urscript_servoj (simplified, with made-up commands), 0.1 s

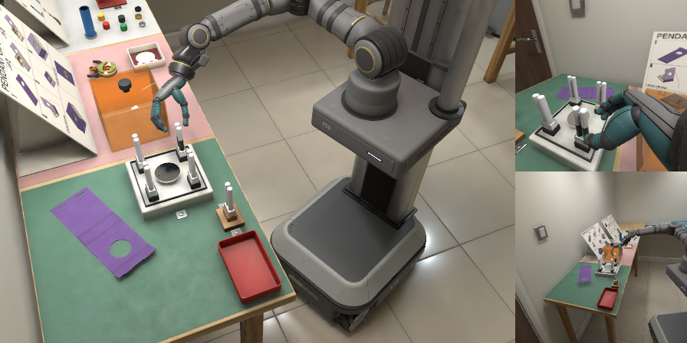R joints 97 79 85 91 -44 39 13, 515 -241 119, 26 63 -73, 93 -38 0, 38, tips 13 14 105, 18 65 106, 3 64 106. Torso joints 499. Base. Camera 1042 553 1008, -47 -46 -75, -71 71 1
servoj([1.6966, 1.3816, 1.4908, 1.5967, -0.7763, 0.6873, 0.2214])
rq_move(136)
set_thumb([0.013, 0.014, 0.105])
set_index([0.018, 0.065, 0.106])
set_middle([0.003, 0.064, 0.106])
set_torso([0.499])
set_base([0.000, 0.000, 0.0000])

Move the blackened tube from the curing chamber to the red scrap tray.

servoj([1.6784, 1.3786, 1.4478, 1.6358, -0.7947, 0.6199, 0.2571])
rq_move(166)
set_thumb([0.013, 0.020, 0.105])
set_index([0.018, 0.059, 0.106])
set_middle([0.003, 0.059, 0.106])
